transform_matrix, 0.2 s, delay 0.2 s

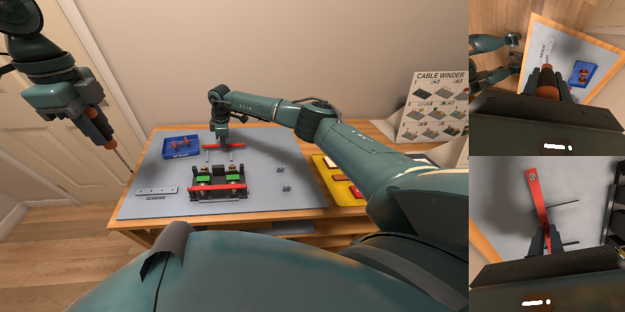R 585 -132 50, 0 0 -100, -97 25 0, 13. L 455 169 277, -1 0 -100, 99 -16 -1, 29. Base. Head -18 47. Camera 105 -25 498, 65 -21 -73, -31 -95 0
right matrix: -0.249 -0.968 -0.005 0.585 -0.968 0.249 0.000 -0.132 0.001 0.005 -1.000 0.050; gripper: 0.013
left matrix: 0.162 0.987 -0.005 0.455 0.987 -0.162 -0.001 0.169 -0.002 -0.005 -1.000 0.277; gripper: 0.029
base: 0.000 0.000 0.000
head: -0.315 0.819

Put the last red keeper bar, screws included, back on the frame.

right matrix: -0.249 -0.969 -0.006 0.548 -0.969 0.249 0.000 -0.116 0.001 0.006 -1.000 0.109; gripper: 0.000
left matrix: 0.160 0.987 -0.005 0.455 0.987 -0.160 -0.002 0.169 -0.003 -0.005 -1.000 0.277; gripper: 0.000
head: -0.314 0.819
